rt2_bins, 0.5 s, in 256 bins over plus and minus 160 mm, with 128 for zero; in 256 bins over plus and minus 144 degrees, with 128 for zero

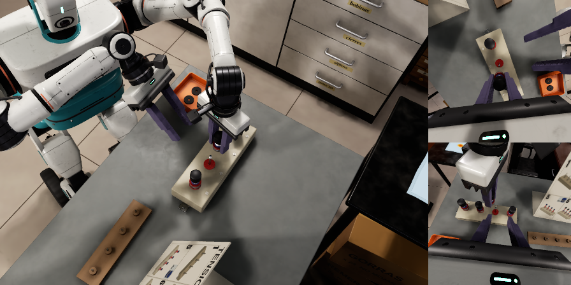R 477 87 188, 60 21 -77, 32 -95 0, 46. L 550 155 142, 0 0 -100, -100 -9 0, 29. Base. Camera 957 -275 1135, -36 36 -86, 63 77 6

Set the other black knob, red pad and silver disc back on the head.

0 101 112 141 127 131 128 164 128 110 128 128 128 128 255 128 128 128
